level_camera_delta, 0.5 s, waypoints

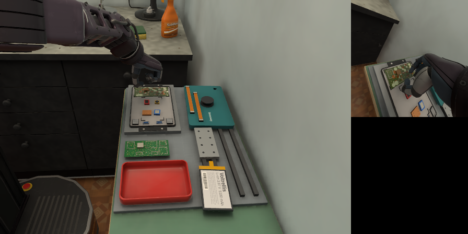R -64 380 629, -2 100 0, 78 2 62, 9, tips 14 24 90, 15 54 91, 5 36 62, -8 33 56, -18 33 50. Base. Camera 1317, 3 61 79, 100 -5 0

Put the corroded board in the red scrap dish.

R498499522501566494501t500500500i500500500m500500500r500500500l500500500 B500500500
